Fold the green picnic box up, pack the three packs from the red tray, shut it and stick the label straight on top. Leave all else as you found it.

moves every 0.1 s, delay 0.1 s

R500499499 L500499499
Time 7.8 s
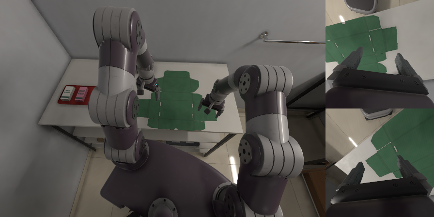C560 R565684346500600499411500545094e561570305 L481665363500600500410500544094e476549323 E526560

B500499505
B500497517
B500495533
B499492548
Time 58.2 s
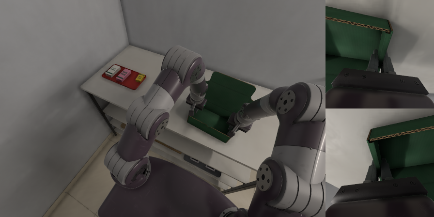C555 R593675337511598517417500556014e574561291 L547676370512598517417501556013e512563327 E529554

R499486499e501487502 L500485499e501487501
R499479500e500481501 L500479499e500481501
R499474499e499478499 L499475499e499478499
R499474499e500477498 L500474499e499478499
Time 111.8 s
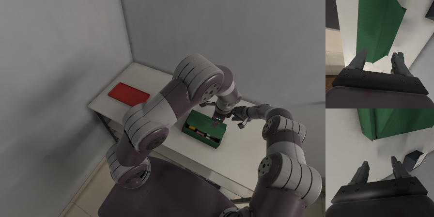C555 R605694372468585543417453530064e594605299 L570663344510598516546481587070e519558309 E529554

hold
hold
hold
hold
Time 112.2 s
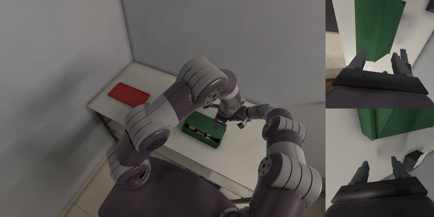C555 R605695372469585543417454530064e594605299 L571664343510598518549480585070e521559307 E529554

R493507495 L496515495498500501500
R487516491 L493529492496500502500
R485520490 L495527494496500502500
R486518490 L498518498497500501500
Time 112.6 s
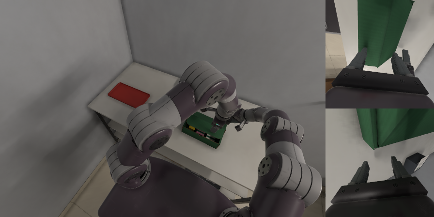C555 R601699370469584543417453530064e593605299 L570672341508599514549484586070e523562309 E529554

R490510492 L499516501498500501500
R494502494 L501516503498500501500
R496500494 L502515505498500501500
R497499495 L503513506498500501500
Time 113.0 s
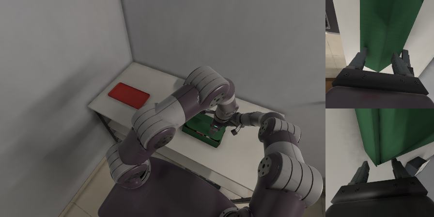C555 R598703367469584543417454530064e591607298 L570679342506599510550488586070e526568312 E529554

R497499496 L503510506
R498500497500500500500 L504508507
L504505507
L504502507
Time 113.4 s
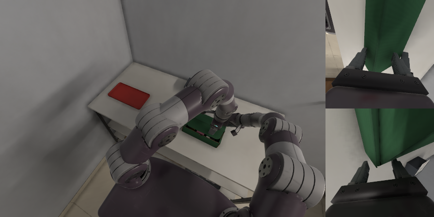C555 R597703366469584544417453531064e591605298 L572684345505600508550491586070e529573315 E529554

L504501507
R498500498 L503502505
L499508500
L496514494
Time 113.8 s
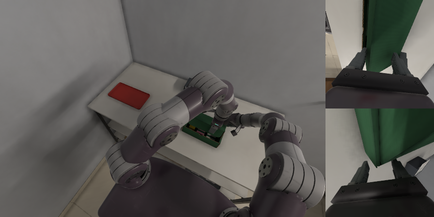C555 R597703366469584544417453531064e591606298 L573685347505600508550491586070e530576316 E529554

L495513492
L496509493
L495508493499500501500
L495509492497501502500
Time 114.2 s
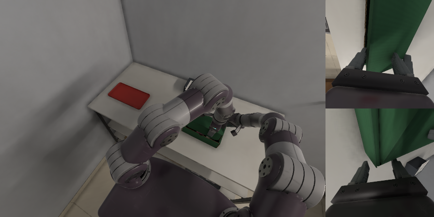C555 R597703366469584544417453531064e591605298 L572690345505599509550490586071e531578316 E529554

R500500500 L495511491495501502500
R501499502 L494511491494500503500
L494510493494500504500
L495509495494500504500
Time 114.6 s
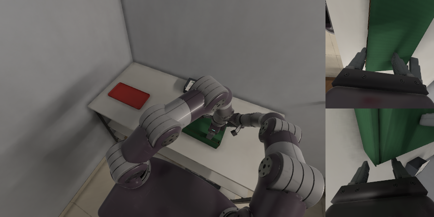C555 R598704366469584544417453531064e591606298 L570694342502600503550496586071e532580317 E529554

L496509496495500503500
L497508497496500502500
L498506498
L498504499498500501500
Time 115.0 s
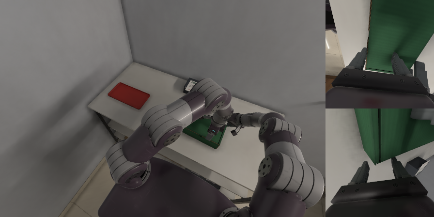C555 R598704366469584544417453531064e591606298 L570697341499600498550502586070e533584318 E529554

hold
hold
R499499500
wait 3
R502497505 L498499499
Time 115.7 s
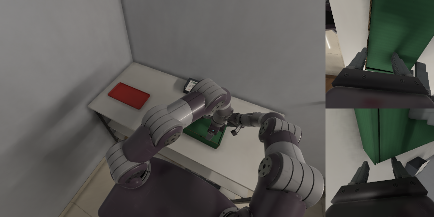C555 R598703366469584544417453531064e591606298 L570697341499600497550503586070e533585319 E529554

R505492508499499499500 L497495498
R508475503496492492500 L495481498
R508459496493484484460 L494468503501500499460
R501457488491480479500 L498474526507499492500
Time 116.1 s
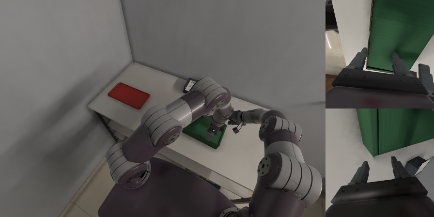C555 R600699368471587540414458528064e591603299 L569694340498600497550504586070e531582318 E529554

R491465482490480478500 L503487551513499485500
R477478477490480479500 L503493564517499482500
R468490474490481481500 L500492565519498482500
R477496481493488488500 L496492554518498486500
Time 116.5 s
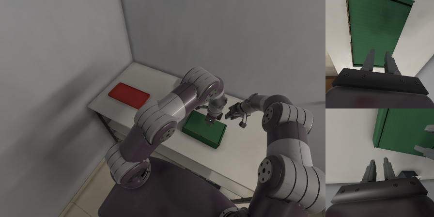C555 R597685361490597522401489504024e582585299 L570686359516598513548481586030e525576323 E529554

R491498492 L493493542516499489500
R498500497499499499500 L494494538514499491500
R500500498 L494495535513499492500
L491497532513499493500
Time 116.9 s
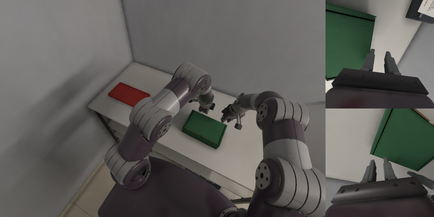C555 R592684356499599516400500493024e576581298 L568684379533588534540454579030e519577328 E529554

L488497529512498494500
L488497527512498495500
L489498526512498495500
L489501522511498496500
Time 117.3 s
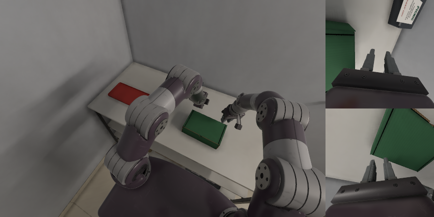C555 R592684356499599515400500493024e576581298 L564683392540577550534437570030e515581331 E529554

L489503518509498497500
L488503517509498497500
L490502515508499497500
Le476537474
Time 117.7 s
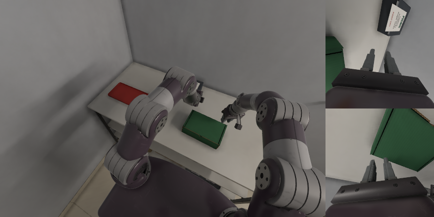C555 R591684356499599515400500493024e576581298 L560684401542567561528426561030e512586335 E529554

Re501501501 L499499501e451590431
Le459574441
Le470561457
Le474561463
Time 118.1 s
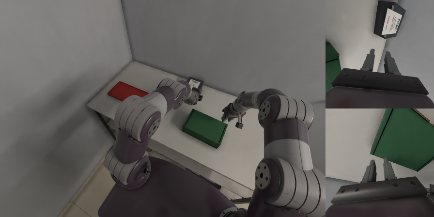C555 R591681356499599515400500493024e576578298 L559681403543564564527423558030e506592328 E529554

Le473560462
Le473559462
Le473559462
Le473559462
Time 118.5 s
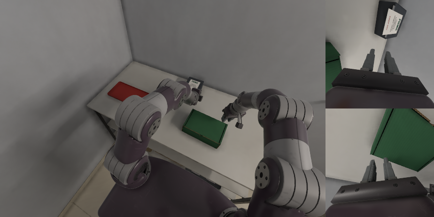C555 R591682356499599515400500493024e576578298 L558682403543564563527424559030e506593328 E529554

hold
hold
L488503511508498498500
L476506523517497496500
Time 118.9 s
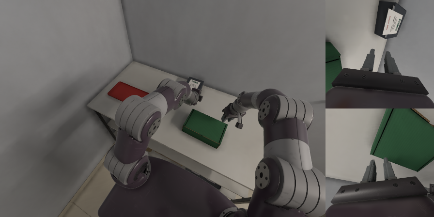C555 R591682356499599515400500493024e576578298 L558682403543564563527424559030e506593328 E529554

L471507526520496495500
L475507525520496494500
L484513524519498494500
L495518523517499493500
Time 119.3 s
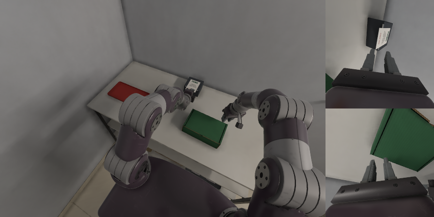C555 R592682356499599515400500493024e576578298 L549685414543543579519410538030e503604332 E529554

L505518525514499493500
L511514525510499495500
L510507519506499497500
L506501511502500499470
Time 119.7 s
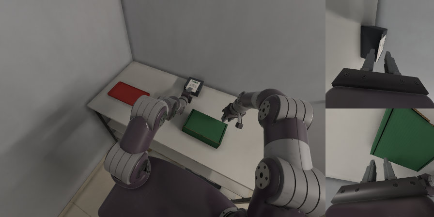C555 R591682356499599515400500493024e576578298 L550693425545522586510402519030e503626336 E529554

L503498505
hold
hold
hold
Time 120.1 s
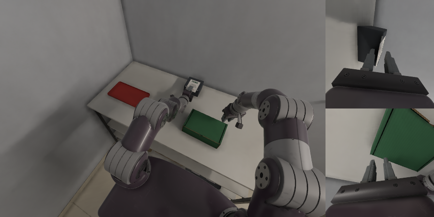C555 R591682356499599515400500493024e576578298 L551693429545520587509402518030e503629338 E529554

hold
hold
hold
L500495498
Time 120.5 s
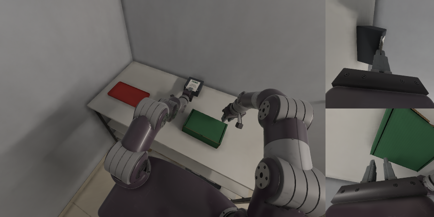C555 R592682356499599515400500493024e576578298 L551693429545520587509402517000e503629338 E529554

L500488498
L500478498
L499470496
L498461488
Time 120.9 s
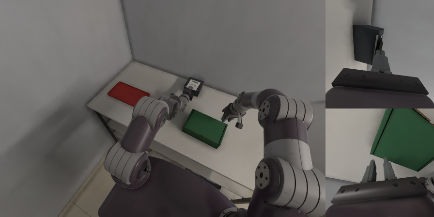C555 R591682356499599515400500493024e576578297 L551689428545520587509402518000e503624337 E529554

L497461477
L497474464501501500500
L497490453
L497498448500501500500
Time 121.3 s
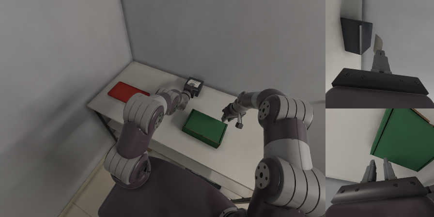C555 R591682356499599515400500493024e576578298 L550675419546520587510402518000e503608332 E529554

L496500447500501500500
L496501447
Re500502501 L497501447501501499500e508488482
L497500446501502499500
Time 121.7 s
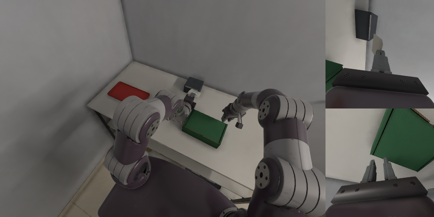C555 R592682356499599515400500493024e576578298 L549675397547520586510402518000e503600322 E529554

L497500447
L496501447500501500500
L498501446500501500500
L507502449
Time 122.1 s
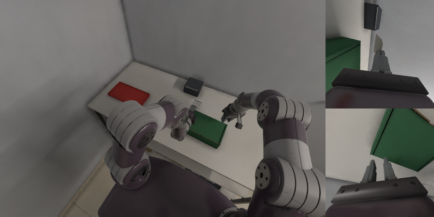C555 R592683356499599515400500493024e576579298 L547676373548520585510402517000e507597312 E529554

L518503453501502500500
L529505461
L533505471
L524504481
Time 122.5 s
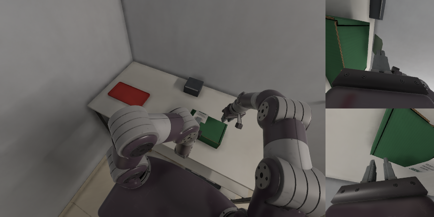C555 R592682356499599515400500493024e576579299 L554677354550520584511402517000e515598300 E529554

L511501491
L503499497
L500499499
hold
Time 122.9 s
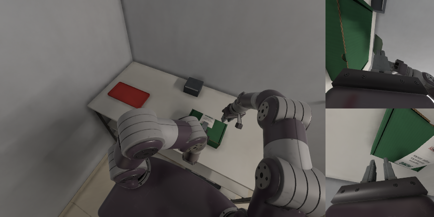C555 R591682356499599515400500493024e576579299 L561679349550519584511402516000e518600295 E529554

L499499499500501500500
hold
hold
R483499508e500500500 L499513499e509512503
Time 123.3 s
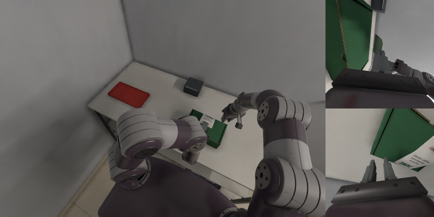C555 R592682356499599515400500493024e576579299 L560679349551520584511402516000e518599295 E529554

R468500517500501500500e492502506 L499525498e517523505
R462503520e489504508 L498526497e516524504
R462507519 L497520496
R466516514 L497515495
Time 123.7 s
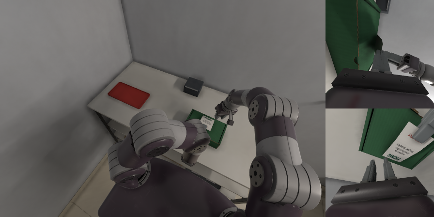C555 R581683362499599515400500494024e570581302 L560687349551519584511402516000e523607297 E529554

R472523510 L497509496
R484521505 L498504497
R495514501
R500508499
